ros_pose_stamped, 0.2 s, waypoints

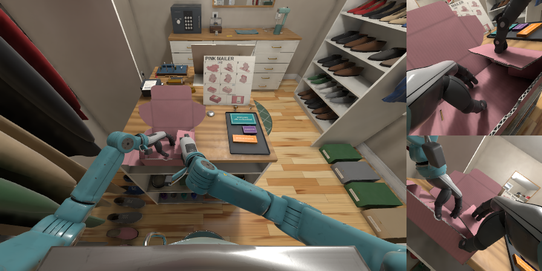R 433 77 84, 36 24 -90, 91 14 39, 64, tips 16 8 125, 21 87 126, 4 87 125. L 491 159 20, -5 -37 -93, -95 29 -7, 44, tips 15 -17 124, 21 -77 126, 4 -76 125. Base. Head 0 50. Camera 126 -1 553, 64 0 -76, 0 -100 0
right_pose: {position: {x: 0.4329, y: 0.0774, z: 0.0845}, orientation: {x: 0.623, y: 0.751, z: 0.209, w: 0.063}}
right_gripper: {position: 0.0642}
right_thumb: {thumb_x: 0.0165, thumb_y: 0.0076, thumb_z: 0.1245}
right_index: {index_x: 0.0212, index_y: 0.0870, index_z: 0.1260}
right_middle: {middle_x: 0.0038, middle_y: 0.0866, middle_z: 0.1253}
left_pose: {position: {x: 0.4911, y: 0.1589, z: 0.0198}, orientation: {x: 0.578, y: -0.794, z: 0.138, w: 0.129}}
left_gripper: {position: 0.0445}
left_thumb: {thumb_x: 0.0151, thumb_y: -0.0174, thumb_z: 0.1240}
left_index: {index_x: 0.0214, index_y: -0.0772, index_z: 0.1258}
left_middle: {middle_x: 0.0040, middle_y: -0.0764, middle_z: 0.1250}
base: {forward: 0.0000, left: 0.0000, turn_left: 0.000}
head: {pan: -0.001, tilt: 0.872}

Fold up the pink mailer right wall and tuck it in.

right_pose: {position: {x: 0.4338, y: 0.0781, z: 0.0802}, orientation: {x: 0.623, y: 0.753, z: 0.205, w: 0.059}}
right_gripper: {position: 0.0629}
right_thumb: {thumb_x: 0.0158, thumb_y: 0.0088, thumb_z: 0.1246}
right_index: {index_x: 0.0215, index_y: 0.0854, index_z: 0.1260}
right_middle: {middle_x: 0.0038, middle_y: 0.0875, middle_z: 0.1253}
left_pose: {position: {x: 0.4882, y: 0.1592, z: 0.0110}, orientation: {x: 0.578, y: -0.794, z: 0.136, w: 0.130}}
left_gripper: {position: 0.0534}
left_thumb: {thumb_x: 0.0111, thumb_y: -0.0088, thumb_z: 0.1245}
left_middle: {middle_x: 0.0040, middle_y: -0.0784, middle_z: 0.1250}
base: {forward: 0.0000, left: -0.0002, turn_left: 0.000}
head: {pan: -0.003, tilt: 0.872}
